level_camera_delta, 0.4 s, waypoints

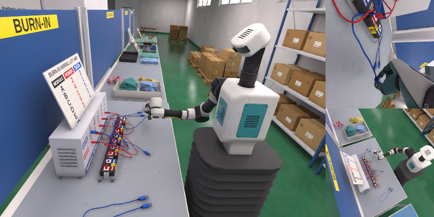R -42 693 1301, 31 74 60, -91 5 41, 1, tips 16 36 124, 16 57 126, 6 46 62, -10 44 55, -22 42 51. Base. Camera 1619, 3 44 90, 100 -8 0

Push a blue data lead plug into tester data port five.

R440445488511462473499t503520492i504478491m500499501r500500500l500500500 B500500500
